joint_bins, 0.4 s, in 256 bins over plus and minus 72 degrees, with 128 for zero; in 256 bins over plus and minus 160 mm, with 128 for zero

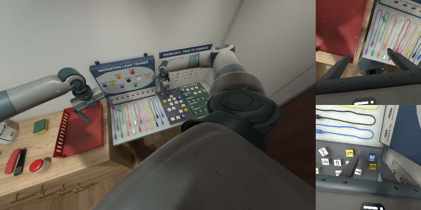R joints 66 66 -93 91 79 -65 -37, 544 -510 54, 0 0 -100, 90 -44 0, 63. L joints 86 14 -95 98 -95 84 -95, 560 -21 222, 0 0 -100, 0 -100 0, 128. Torso joints 855. Base. Camera 110 -52 750, 43 -39 -81, -67 -74 0

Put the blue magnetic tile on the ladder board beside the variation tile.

124 125 128 123 128 132 126 125 128 128 128 128 128 128 128 255 128 128 128 128
